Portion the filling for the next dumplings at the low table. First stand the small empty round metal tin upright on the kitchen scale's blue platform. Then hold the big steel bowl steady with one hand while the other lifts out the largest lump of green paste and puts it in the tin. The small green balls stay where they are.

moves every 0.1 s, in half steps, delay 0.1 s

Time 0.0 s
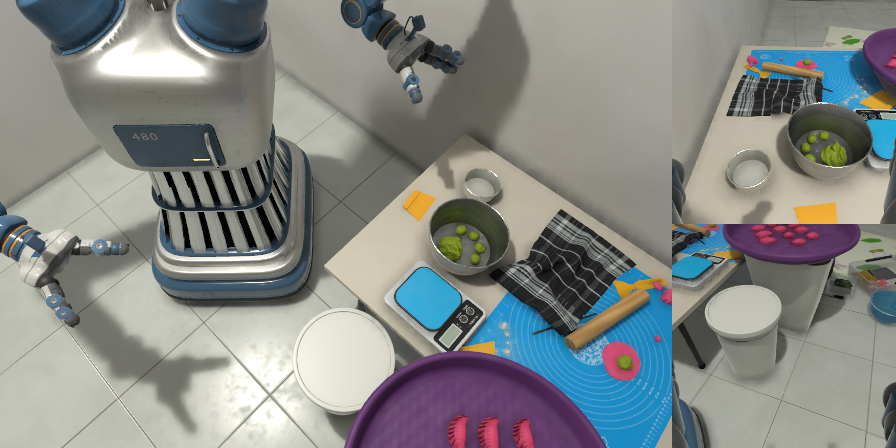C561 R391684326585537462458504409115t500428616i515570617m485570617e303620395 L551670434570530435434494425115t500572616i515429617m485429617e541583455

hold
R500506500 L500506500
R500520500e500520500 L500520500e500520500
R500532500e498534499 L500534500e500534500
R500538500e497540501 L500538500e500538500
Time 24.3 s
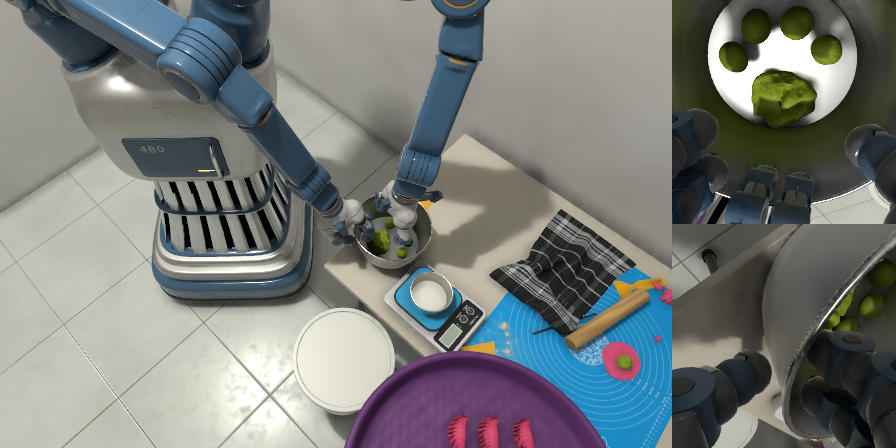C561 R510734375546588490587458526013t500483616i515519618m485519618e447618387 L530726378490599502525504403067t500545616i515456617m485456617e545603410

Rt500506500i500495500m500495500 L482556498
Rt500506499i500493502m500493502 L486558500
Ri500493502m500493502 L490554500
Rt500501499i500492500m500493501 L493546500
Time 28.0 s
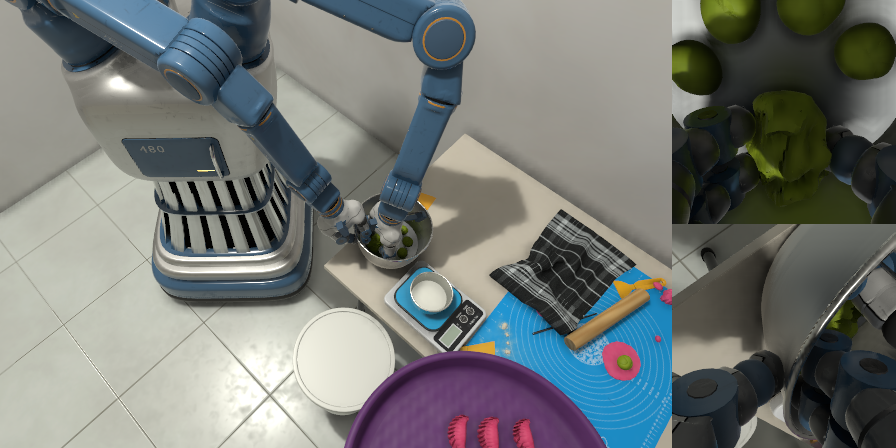C561 R510734374546588490587458526000t500490616i515512620m485513620e447618387 L526742378490599502525504403030t500528615i516476617m485475617e542617407

L507428500
Rm497493496 L509418497
L516414487e508426510
L521420473501500498500e503434509
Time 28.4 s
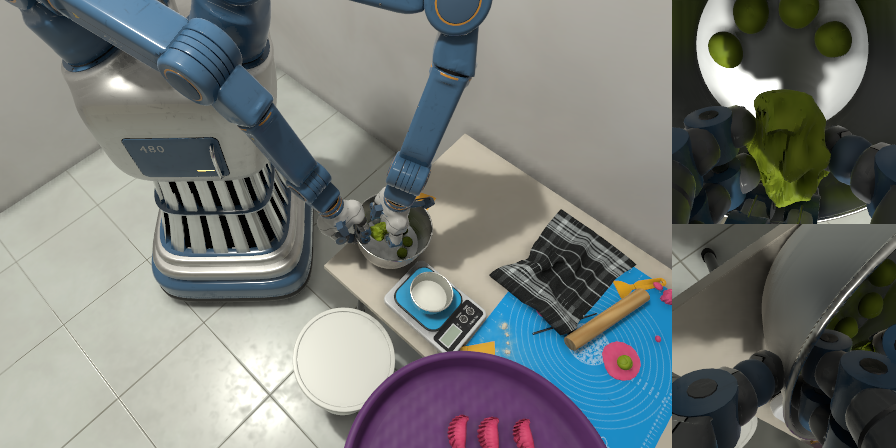C561 R510734374546588490587458526000t500490616i515512620m485513620e447618387 L529724376490599502525504403029t500527615i516477617m485476617e544601409

L532448449499500497500i499504499e497466491
L543478425499500494500e494498474
L550496416499500494500t500496499
L550502416499500494500
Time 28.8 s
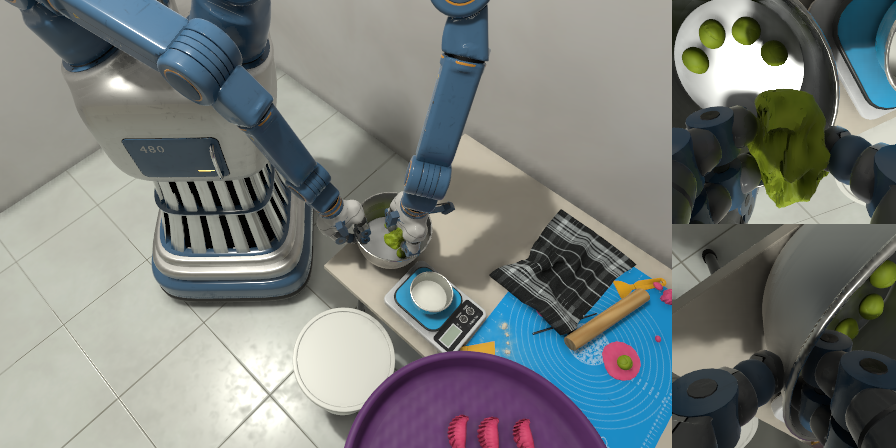C561 R510733374546588490587458526000t500490616i515512620m485513620e447618387 L538717362494600501525503403028t500527615i515477617m485476617e543599404

L546506418499500494500m500504499
L545506419498500492500t500495498i500504498
L539516432
L532528446499500494500m500504498
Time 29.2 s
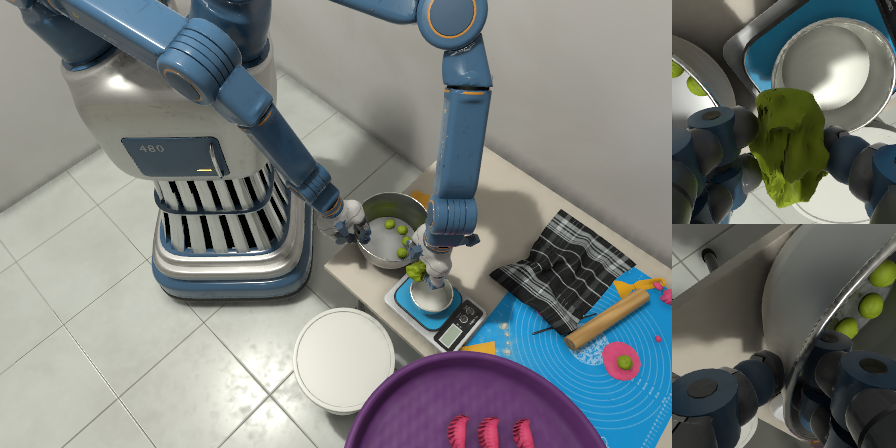C561 R510734374546588490587458526000t500490616i515512620m485513620e447618388 L548720344498600501526501403026t500526615i516478617m484477617e540608396

L524534465t500496499
L515532478
L506520492
L501506498
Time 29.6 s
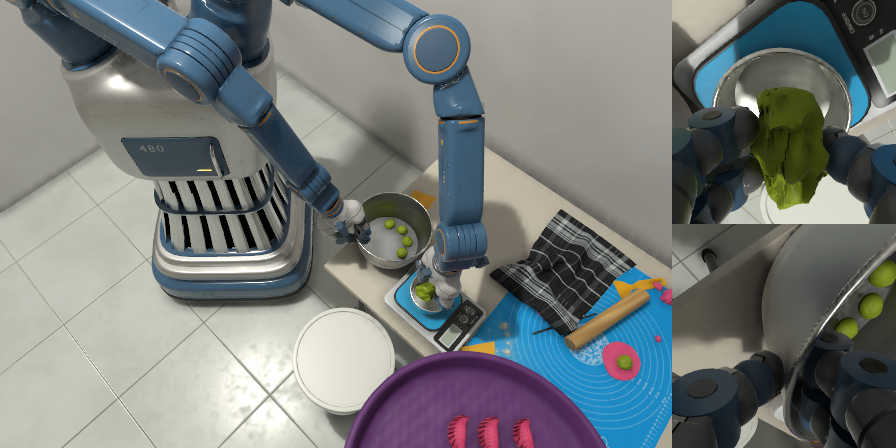C561 R510734374546588490587458526000t500490616i515512620m485513620e447618387 L551727339499600501526501403025t500525615i516478616m484478616e536617391

hold
L500498500498500499500
hold
Li500504499
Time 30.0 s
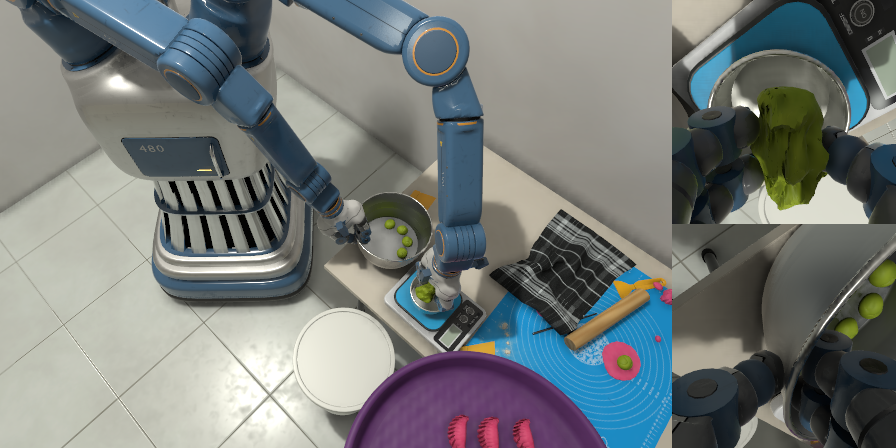C561 R510734374546588490587458526000t500490616i515512620m485513620e447618387 L551726339500600500526500403025t500525615i516478616m484478616e537617391

L500502500
L500516500
L501530498
L501530498i499503499
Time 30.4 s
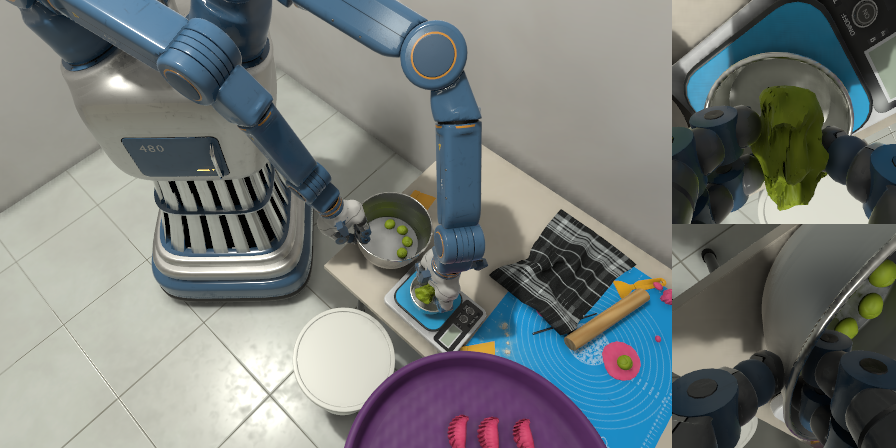C561 R510734374546588490587458526000t500490616i515512620m485513620e447618387 L552730339500600500526500403024t500525615i516479616m484478616e535621391

L500524500
L500512500t500496499
hold
Lm501504500
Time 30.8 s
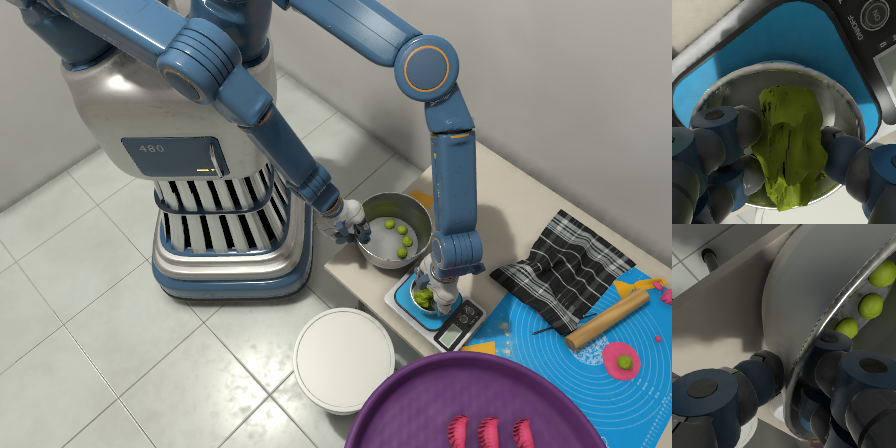C561 R510734374546588490587458526000t500490616i515512620m485513620e447618387 L552733339500600500526500403023t500524615i516479617m484478616e534624390

Li500504499
Li500503499
L500498500t500501500i500499500m500499500
L500494500t500508501i499491501m500491500
L500490500t500512501i499486501m500486500
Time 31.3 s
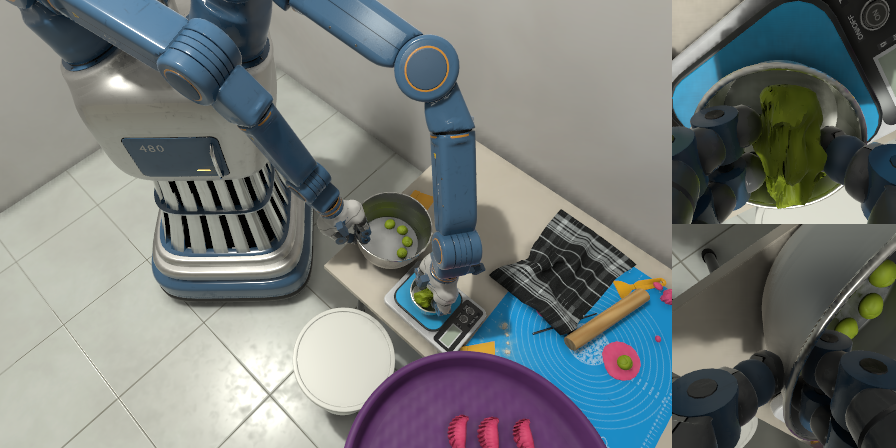C561 R510734374546588490587458526000t500490616i515512620m485513620e447618387 L552733339500600500525500403027t500526615i516477617m485477617e534624390

L500488500t500512500i499486500m500487500
L500486500t500509500i500491500
L500482500t500506500
L500476500t500502500m500498500
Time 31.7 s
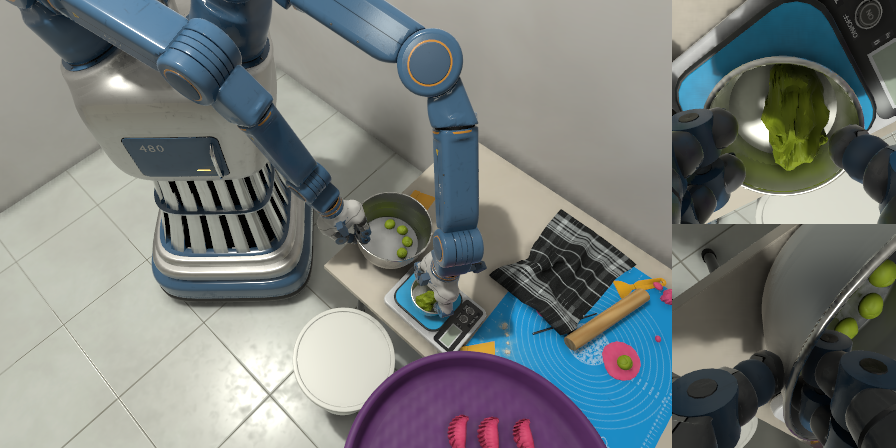C561 R510734374546588490587458526000t500490616i515512620m485513620e447618387 L552730339500600500526500403050t500537616i515466617m485465617e535620391

L500470500
L500462500t500499500
L500458500
L500460500
